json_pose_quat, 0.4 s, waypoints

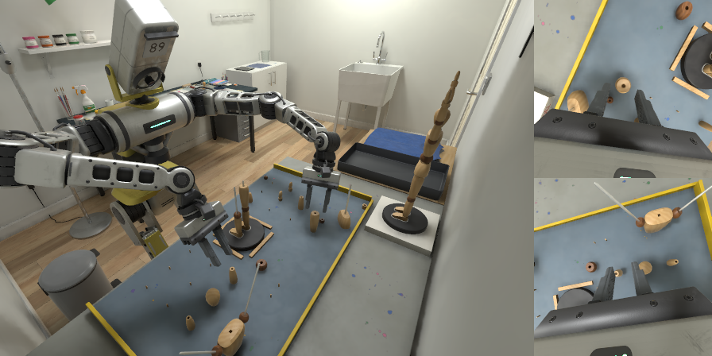R 529 -180 143, 50 0 -87, 0 -100 0, 30. L 616 159 104, 9 -33 -94, -97 -25 0, 44. Base. Camera 867 -454 643, -49 68 -55, 82 58 -2
{"right": {"position": [0.529, -0.180, 0.143], "rotation": [0.001, -0.966, 0.001, -0.258], "gripper": 0.030}, "left": {"position": [0.616, 0.159, 0.104], "rotation": [0.107, 0.779, -0.602, 0.137], "gripper": 0.044}, "base": [0.000, 0.000, 0.000]}

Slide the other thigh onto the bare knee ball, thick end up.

{"right": {"position": [0.529, -0.180, 0.142]}, "left": {"position": [0.620, 0.148, 0.071]}}
